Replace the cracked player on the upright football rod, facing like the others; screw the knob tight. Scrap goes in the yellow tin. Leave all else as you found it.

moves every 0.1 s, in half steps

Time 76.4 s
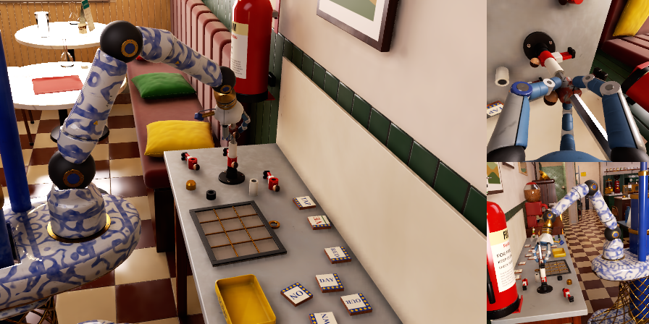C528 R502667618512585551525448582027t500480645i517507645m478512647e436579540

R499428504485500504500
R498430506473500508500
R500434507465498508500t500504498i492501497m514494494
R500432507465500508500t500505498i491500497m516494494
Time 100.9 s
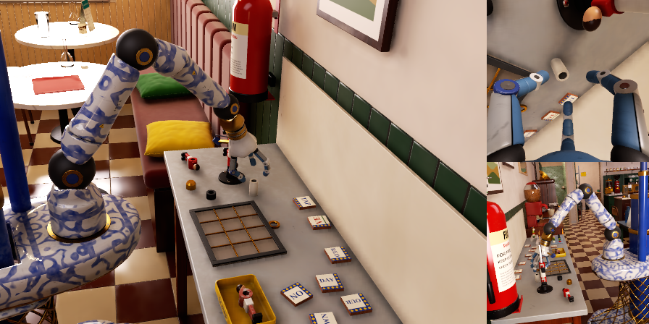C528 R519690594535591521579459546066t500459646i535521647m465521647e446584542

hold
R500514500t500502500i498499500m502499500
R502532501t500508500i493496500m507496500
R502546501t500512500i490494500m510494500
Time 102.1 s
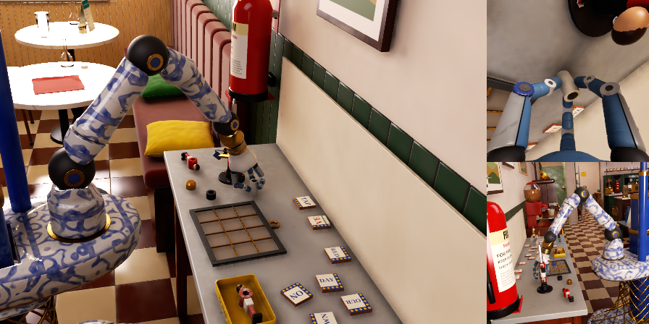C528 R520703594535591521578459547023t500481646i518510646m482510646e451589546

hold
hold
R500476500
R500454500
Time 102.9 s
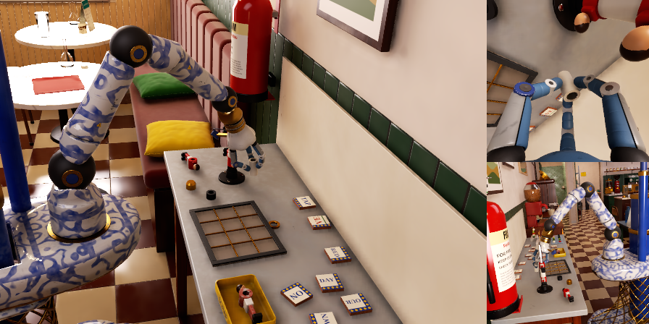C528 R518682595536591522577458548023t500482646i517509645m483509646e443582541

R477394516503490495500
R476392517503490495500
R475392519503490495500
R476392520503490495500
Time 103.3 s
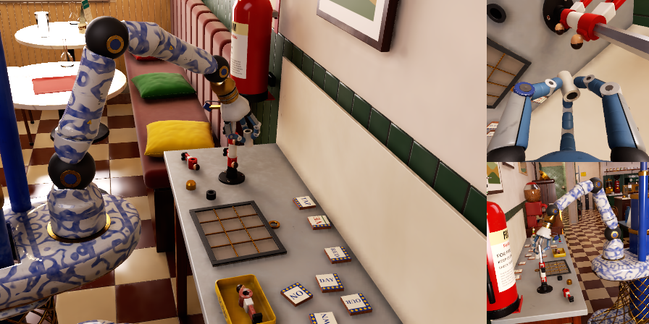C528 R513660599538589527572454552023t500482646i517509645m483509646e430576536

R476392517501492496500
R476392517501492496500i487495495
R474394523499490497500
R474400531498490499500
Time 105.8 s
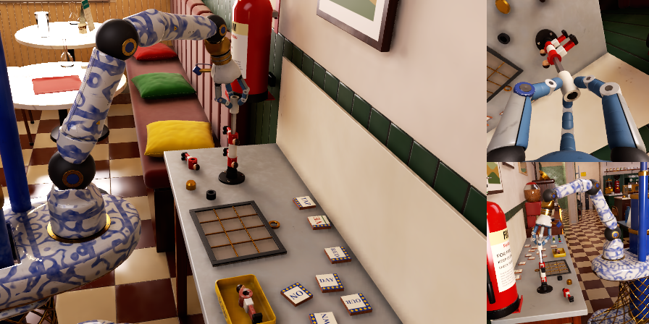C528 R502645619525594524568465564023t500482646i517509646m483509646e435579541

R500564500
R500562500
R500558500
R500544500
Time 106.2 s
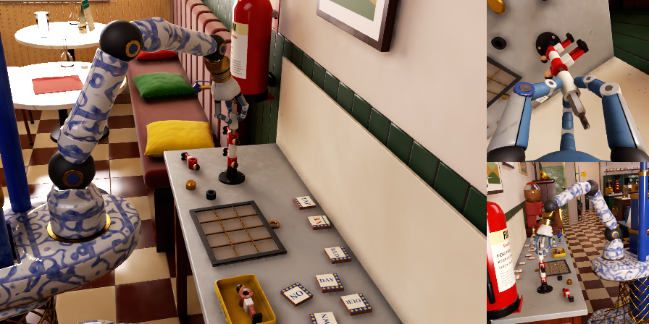C528 R502658619525594524568465564023t500482646i517509646m483509646e437580542

R500528500
R501514498
hold
hold
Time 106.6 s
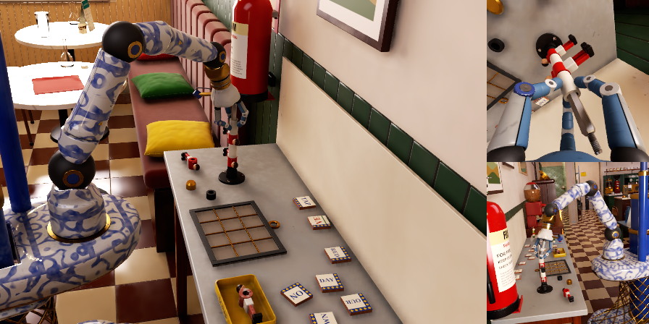C528 R502662619525594525568465564023t500482645i517510646m483510646e438580543

R500502500
Rt500506497i490496495m509496496
Rt500502499i496499499m503498499
Rt500499500i501500500m499500500
Rt500498500i501500500m499500500
Rt500498500i502501500m499501500
Rt500497500i502501500m498501500
R498498499t500494500i505503500m495503500
R489488488t500488501i509506500m490506500
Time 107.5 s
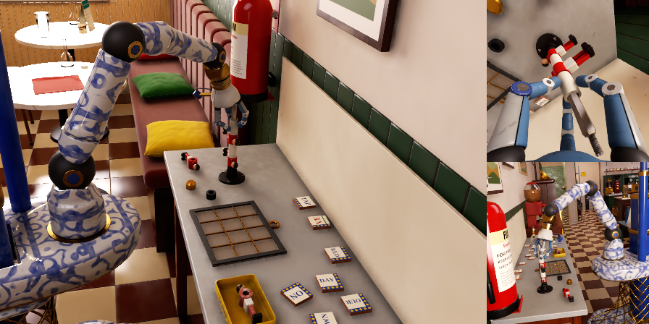C528 R502662619525594525568465564030t500478646i521511646m480511646e438580543

R474478475t500484501i513508500m486509500
R452482460501498498500t500482500i515509500m485509500
R436496456501494498500t500488500
R430514481505484493500t500493500m494504500
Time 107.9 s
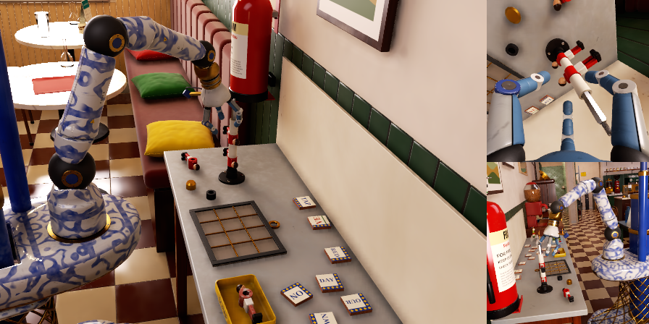C528 R494660612526593526567464565066t500458646i535520646m465520646e427576537

R431528515507474490500
R434536539506468487500
R436538546505466486500
R441544549501466488500
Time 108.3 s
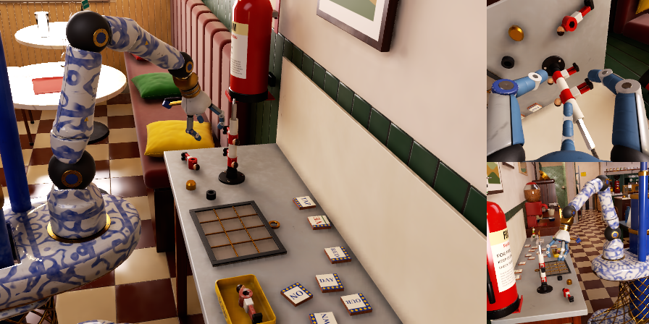C528 R480666618528589535548455575072t500456646i538522646m462522646e420574536

R450552548497466491500
R463564543491466496500
R477570537486466503500
R487572533484468509500
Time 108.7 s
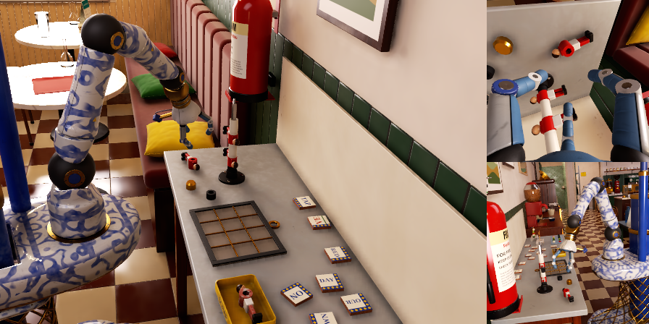C528 R471679627521591536526459587072t500456646i538522646m462522646e429577543

R492566529484470513500
R490560525483472515500e583546535
R491554523485474514500
R495542518489480512500
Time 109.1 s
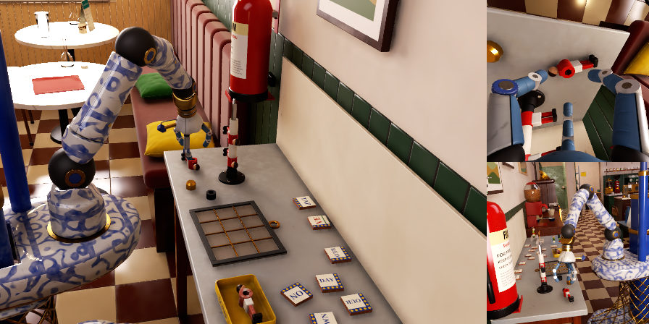C528 R469692632506596528511472595072t500456646i538522646m462522646e445586550

R495530514492486509500
R497514508497492505500
R499504502
R501498498500500500500
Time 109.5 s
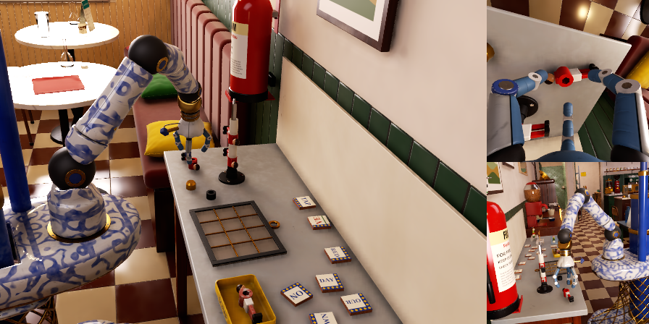C528 R468696634500597524505476597072t500456646i538522646m462522646e450590553

R500500500
hold
hold
hold
R501512503t500505500i495498500m504497500
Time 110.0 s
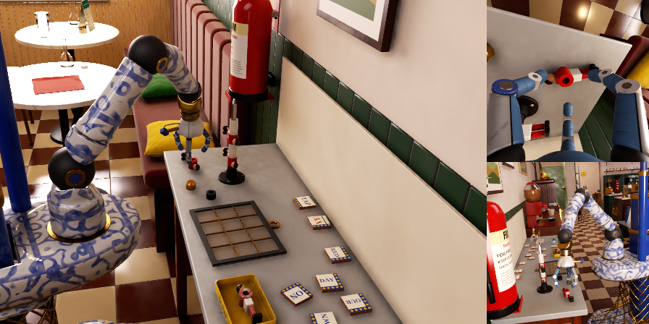C528 R468696634500597524505476597072t500456646i538522646m462522646e450590553

R502526504500498500500t500511500i490495500m509494500
R502538504t500512500i490494500m510494500
R502540501t500512500i490494500m510494500
R500534500t500512500i490494500m510494500
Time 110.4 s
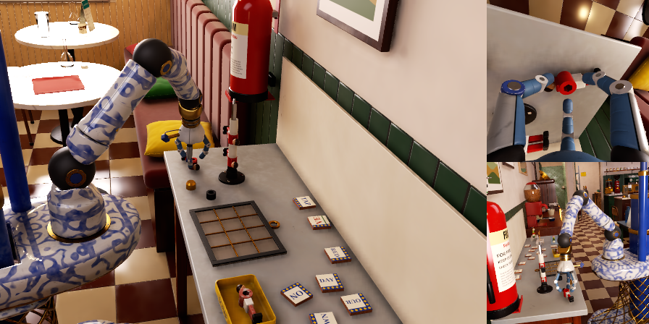C528 R468703635500597524505476597049t500468647i528516646m472516646e453593556

R500526500t500512500i490494500m510495500
R500514500t500510500i490494500m510494500
Rt500502500i496498500m500501500
Rt500498500i495498500m499501500
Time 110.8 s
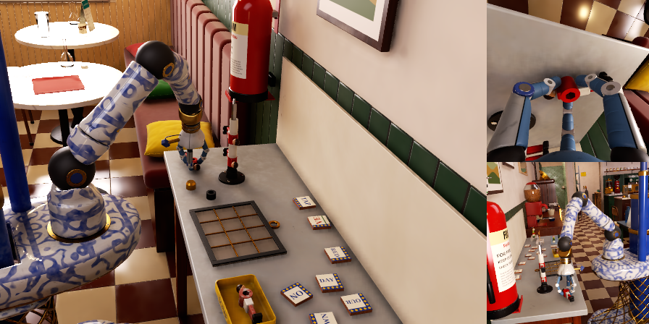C528 R468706635500597524505476597031t500479647i520510647m478513648e453595558

R500500500501498498500t500504498i494498498m507496497
Rt500509497i489495495m513492495
R500500500500500500500t500513495i486493492m518490492
hold
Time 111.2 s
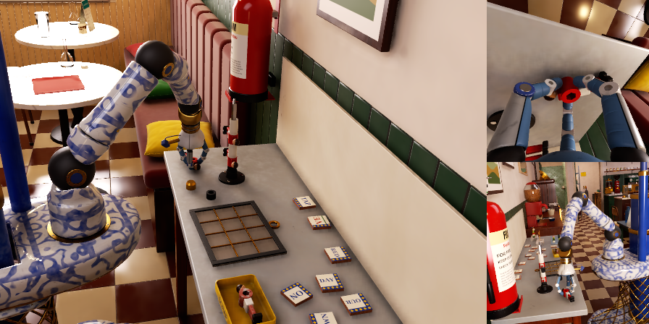C528 R468707635500597525504476597025t500482646i517507646m478512647e453595558

Ri488497494
Rt500507497
hold
R501494498i487499495
R501478498
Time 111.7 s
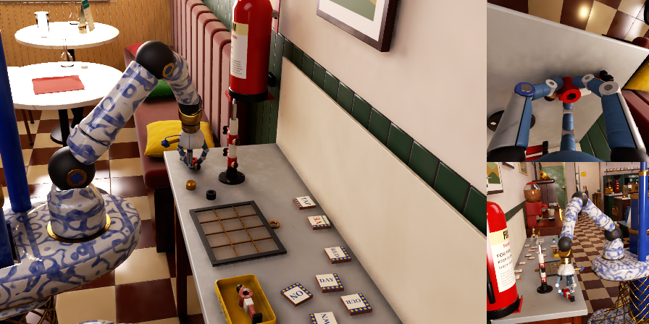C528 R468706635500597524504476597024t500483645i517507645m479513647e453595558

R500460500
R500440500
R502428497502502497500
R507414493507506490500
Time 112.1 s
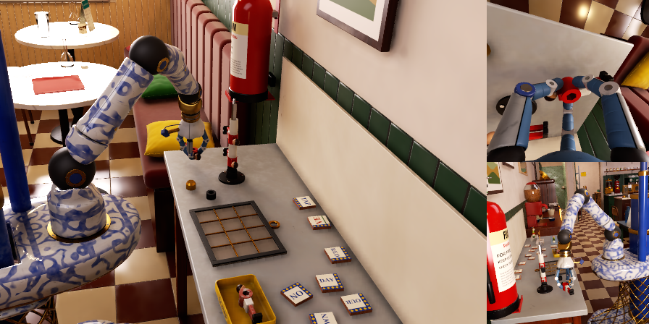C528 R469695634501597525504475597024t500483645i517507645m478513647e449590553

R512406489510510485500
R516400487513514485500i487500495
R519398486514514483500
R519398486514514483500
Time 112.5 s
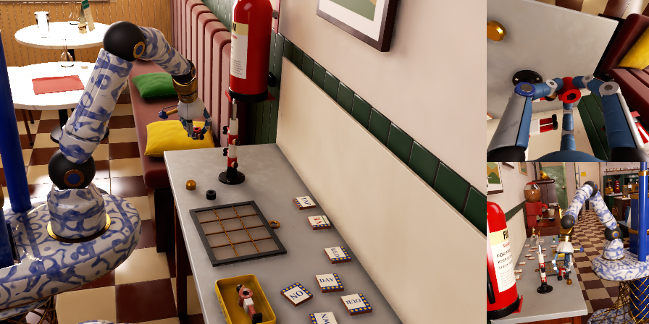C528 R472675632514593533509466593024t500483645i517507645m478513647e436580544

R516400487513514485500
R519400486511512488500
R523400484507512493500i486501495
R535406481506512499500
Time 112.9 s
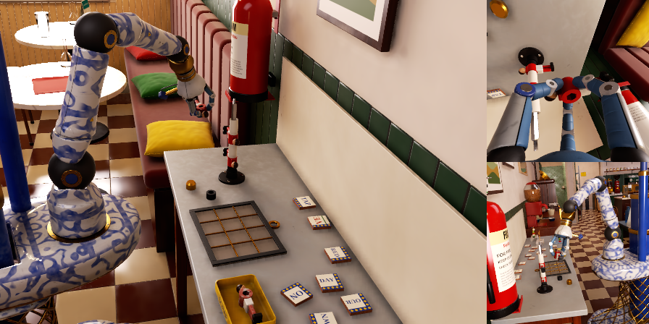C528 R477654629526589538515458589024t500483645i517507645m478512647e422574538

R549416478502512504500
R568432472496510512500
R580446468492508522500
R580454468489508526500
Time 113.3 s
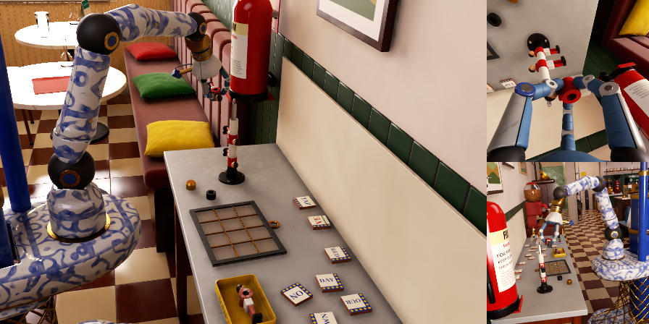C528 R489639624521591535525461589024t500484645i517508645m478513647e428576537

R571460471487506525500
R554472479489506519500
R539482486491504513500
R519490494495502507500
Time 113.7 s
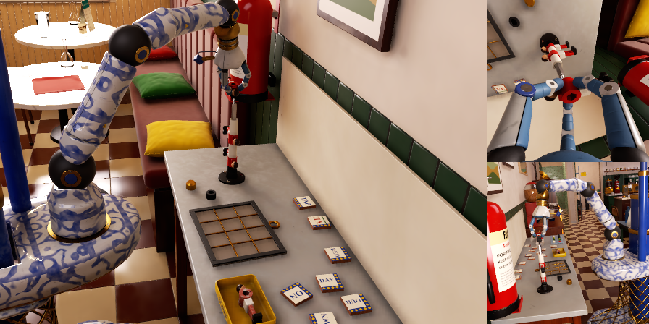C528 R501632619508596527534472590024t500484645i517508645m478513647e443582541

hold
hold
hold
Ri486501495m517491492
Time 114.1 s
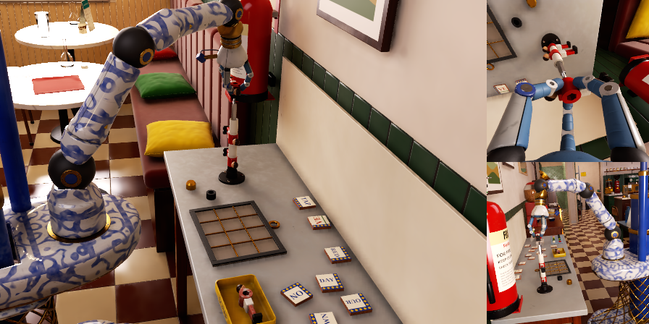C528 R502632618507596526534473590024t500484645i517508645m478513647e444583542

hold
hold
R498512499500496500500
R498526499501494498500
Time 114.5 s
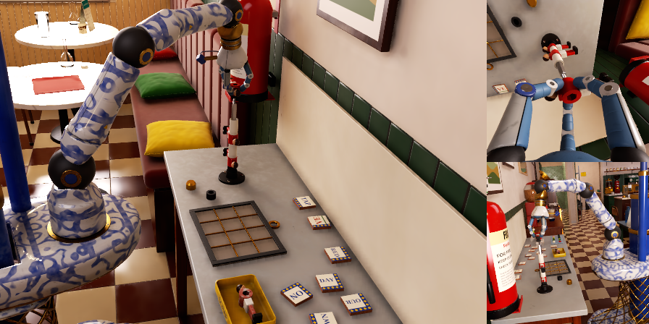C528 R502634618507596526533473591024t500484645i516509645m478513647e444583542

R498534499e504500488
R500532500500498500500
R501530498t500505498m518492492
R500526500
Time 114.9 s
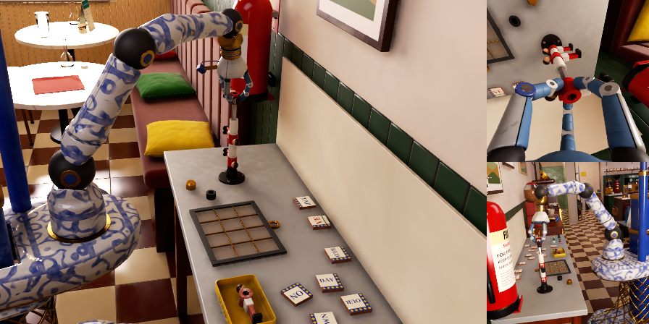C528 R502641618507596526531473591024t500484645i516509645m478513647e445583540

R498528499
R500534500
R500544500
R500548500
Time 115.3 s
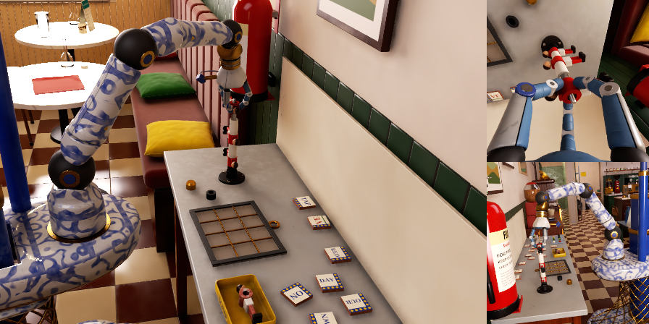C528 R502649618507596526531473591024t500484645i517509646m478513647e445583540

R500540500
R500528500
hold
R501504498
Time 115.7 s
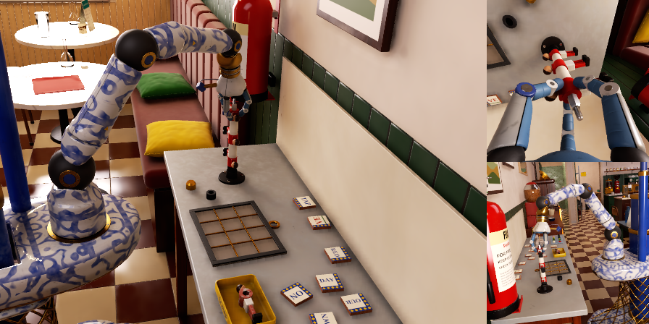C528 R502654618507596526531473591024t500484645i517509646m478513647e446584540

hold
hold
Rt500503499i491499497m514494494
Rt500501499i497500499m505498498
Rt500499500i501500500m499500500
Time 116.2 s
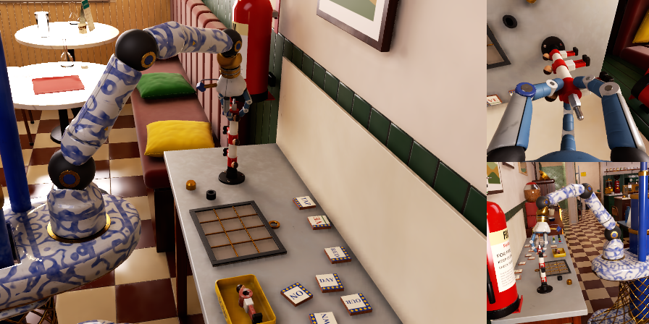C528 R502654618507596526531473591026t500484645i517509646m478514647e446584539

Rt500499500i501501500m499500500
Rt500498500i501501500m498500500
R500498500t500497500i502502500m498501500
R500480500t500491501i505504500m495503500
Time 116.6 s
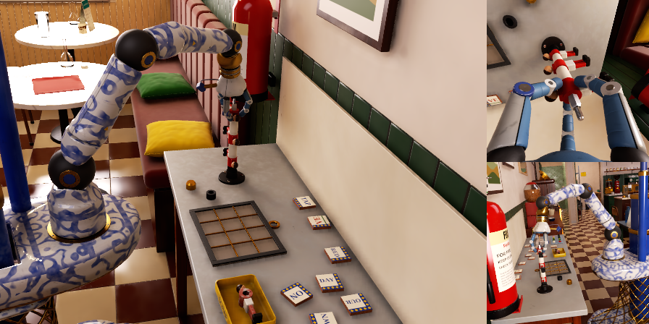C528 R502653618507596526531473591030t500481645i519510646m475514647e446584539

R499460502t500485501i511508501m491505500
R499442502t500481501i514509501m488507500
R500434500t500485501i513508501
R498438492501498496500i508505500m495503499
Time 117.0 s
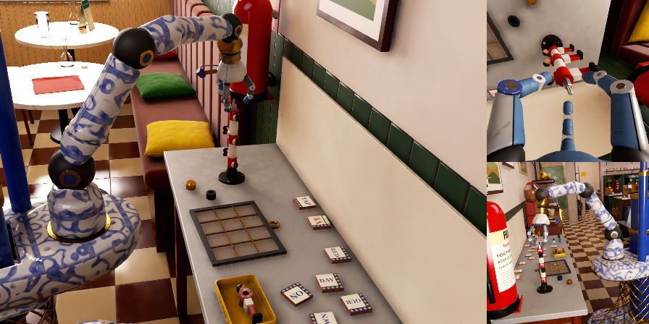C528 R502641618507596526531473591063t500462647i533518647m464521647e444583540

R496454481501496488500t500496500m499500500
R493490464500494478500m501499500
R492526448499492470500
R490546437497490466500
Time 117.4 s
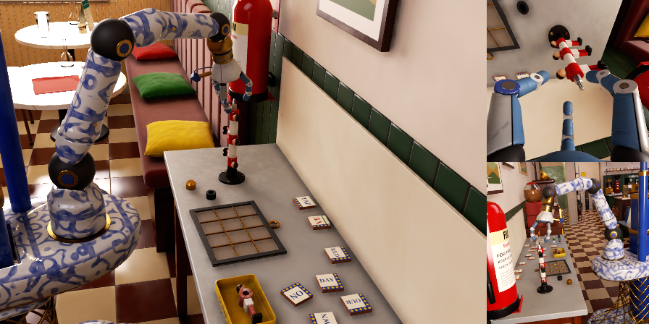C528 R501641610522594527521468592066t500459647i535520647m464520647e433577535

R489552432497488466500
R489560429496486471500
R486570429493484478500
R483582444489484488500
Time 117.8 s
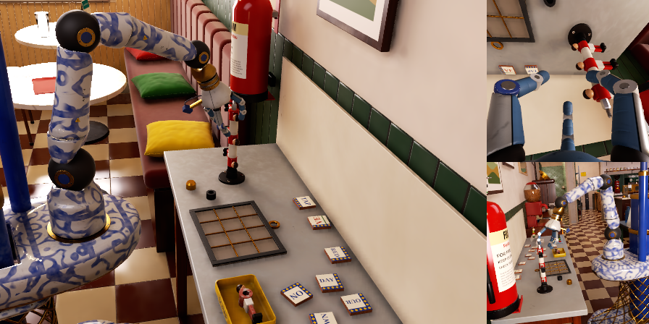C528 R499655596536589527505469595066t500459646i535520647m465520647e416573532

R477592462485482497500
R474598477483482507500
R474600482481480514500
R474598485480482518500
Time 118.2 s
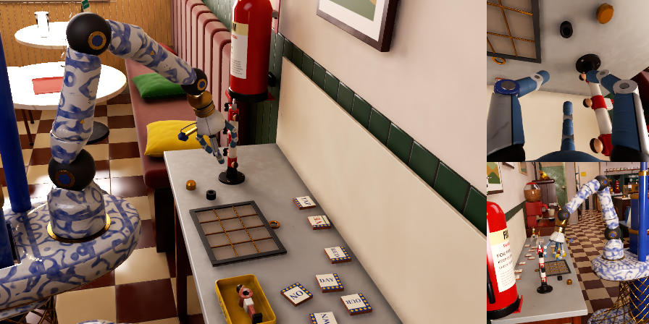C528 R493675590528594521493480598066t500459646i535520647m465520647e422574531

R475596487478482521500
R476588488478482521500
R479580488479484520500
R482562490484488516500
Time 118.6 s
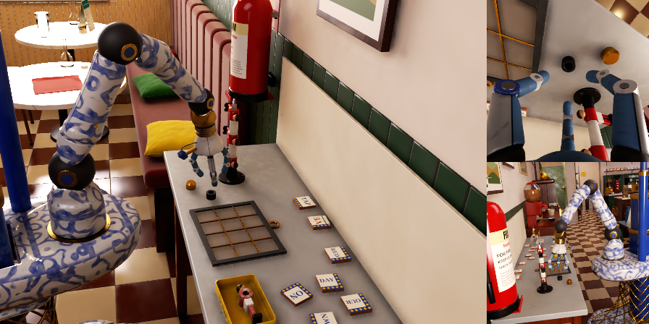C528 R488693587512599509483493598066t500459646i535520647m465520647e438579534

R489544495490492510500
R494520498495496507500
R498506499
R500500500500500500500
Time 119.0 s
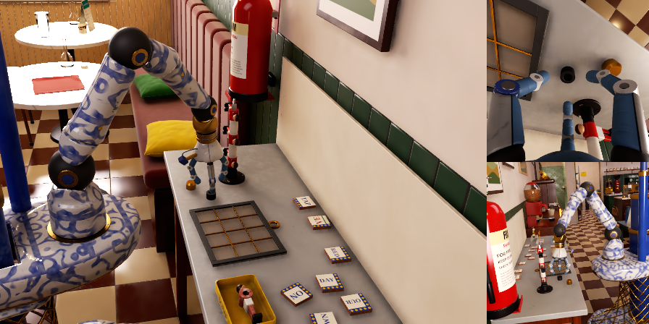C528 R487698587508599506480495598066t500459646i535520647m465520647e443582535

hold
hold
R503512499t500505500i495497500m505497500
R503526499t500511500i490495500m510494500e523512502
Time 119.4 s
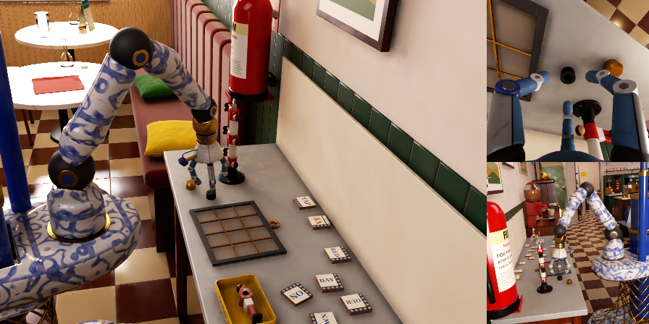C528 R487699587508599506480495598061t500461647i533519647m467519647e444582536

R503538499t500512500i489494500m511494500
R501540498t500512500i489494500m511494500
R500534500t500512500i489494500m511494500
R500526500t500512500i490494500m510494500
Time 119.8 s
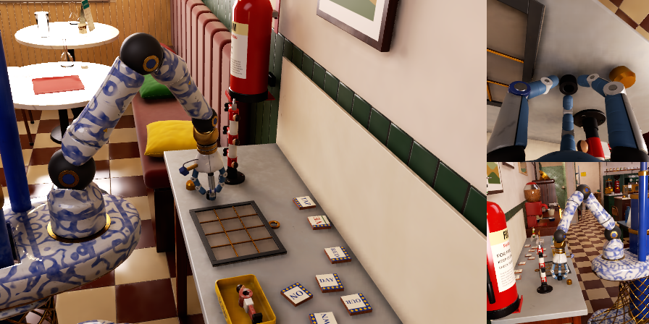C528 R487707587508599506480495598031t500477647i521512647m479512647e449585537

R500514500t500503499i496497498m505497498
Rt500501500i499499500m502499500
Rt500504498i495497497m506497497
Rt500509497i489494496m511494496
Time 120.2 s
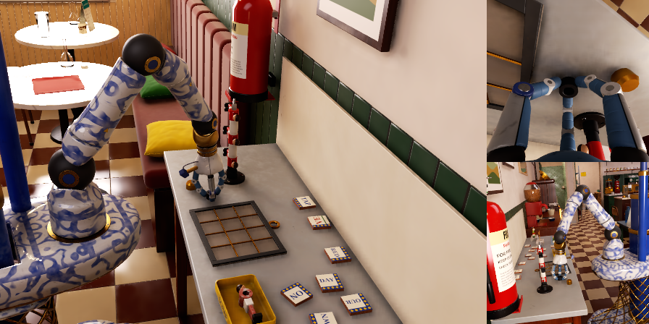C528 R487708587508599506480495598025t500480646i518510646m482510647e450586538

Rt500512495i485492493m515492492
Rm514492493
hold
Rt500510496
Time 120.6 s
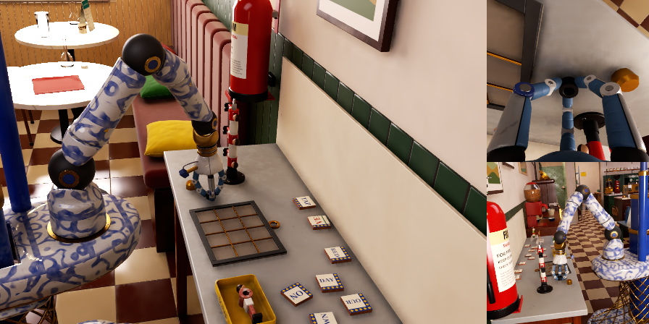C528 R487708587508599506480495598023t500481646i518510646m483509646e450586538

Rt500508497i488493495m512495495
Rt500507498i490494496m510496496
R500496500t500507497
R500478500
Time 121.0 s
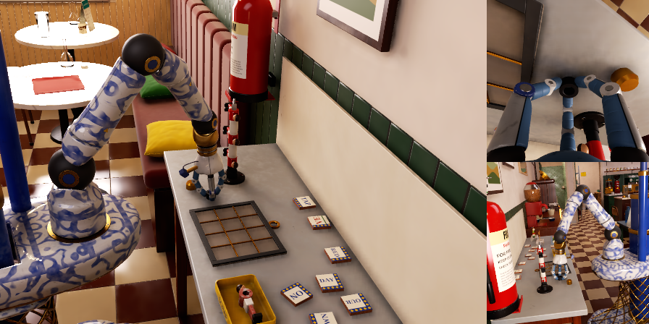C528 R487707587508599506480495598024t500481646i518510647m483510646e450586538

R500454500i489494495
R502432501499498497500
R504418505502492494500
R508410510506484487500t500508497i487493494m512494495
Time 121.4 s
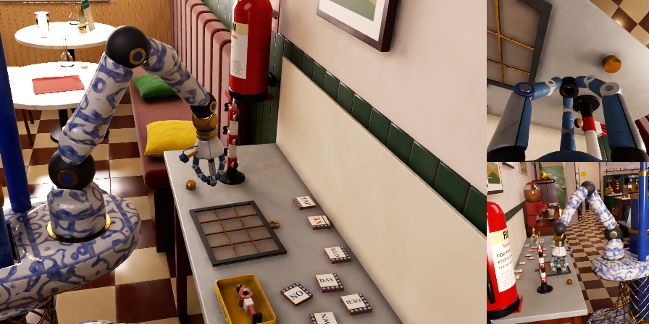C528 R488693588511599508476495597024t500481646i518510647m483510646e442581534

R513406516509476480500t500509496i485492493m513493494
R516406519510472475500i485492492m514493493
R518406520510472475500t500510495
R516404519509472477500
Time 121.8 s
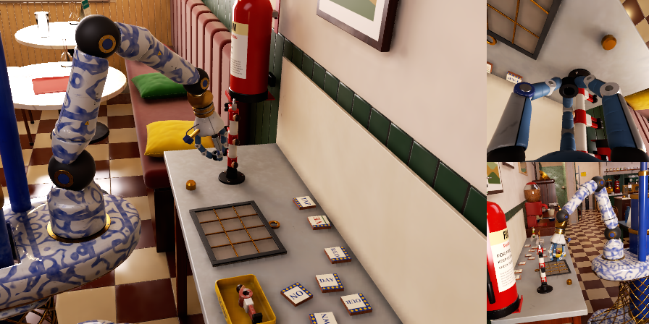C528 R492673592526595518457494590023t500481646i518510646m483509646e426575531

R517400521507470476500t500510496i486492493
R518396523504468476500
R520394524500468478500
R524396532497468483500
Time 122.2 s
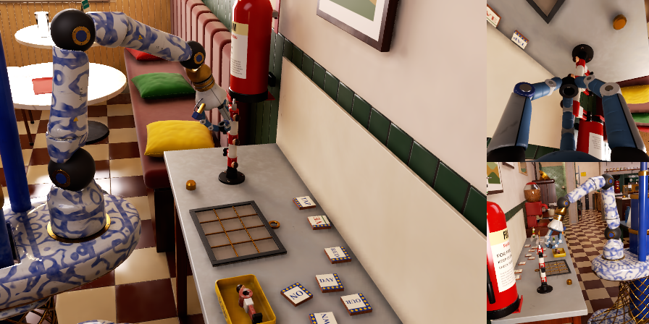C528 R496651597535590527438501578023t500481646i518510646m483509646e413572532

R525402541492468490500
R523428555486470503500
R523454562481474516500
R523472562478478524500
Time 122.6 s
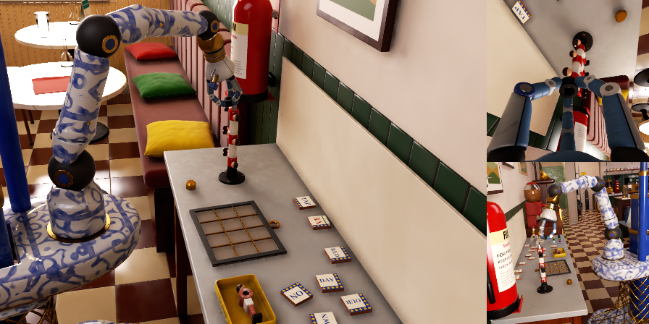C528 R500637608525594523423505563023t500481646i518510646m483509646e427575532

R521480554479482527500
R516484547481486528500
R516488543482486526500
R513494534485488521500
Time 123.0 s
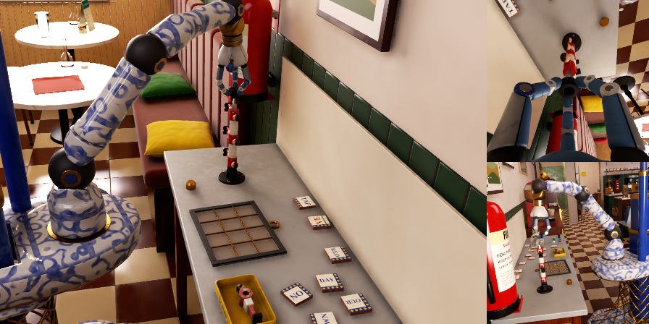C528 R503633617505599512416498554023t500481646i518510646m483509646e451588544

R508498523489492516500
R502500511m514495494
R501502506496500502500
hold
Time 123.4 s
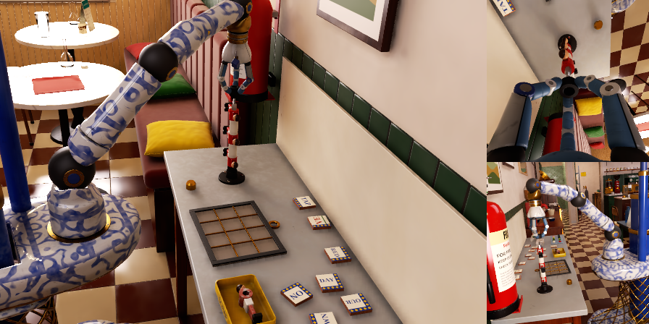C528 R503633619499600508415495552023t500481646i518510646m483510646e456595553

hold
hold
hold
R500512500
R500524500
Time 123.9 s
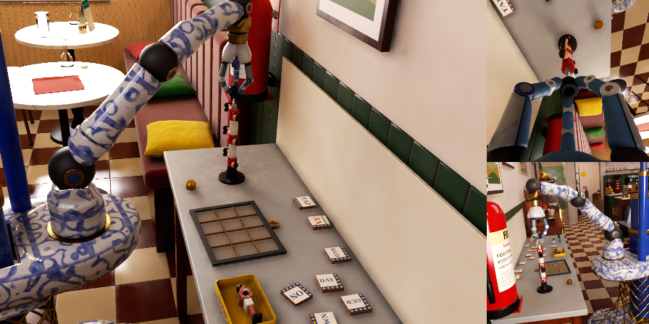C528 R503634620500600508415496552023t500481646i518510646m483510646e456595553

R500532500499500502500
R500532500
R501530498
R501524498
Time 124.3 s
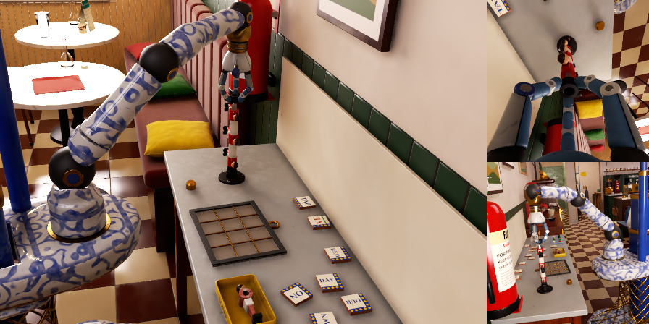C528 R504640619499600507415495552023t500481646i518510646m483510646e457595551

R500522500
R500524500
R500522500
R500518500
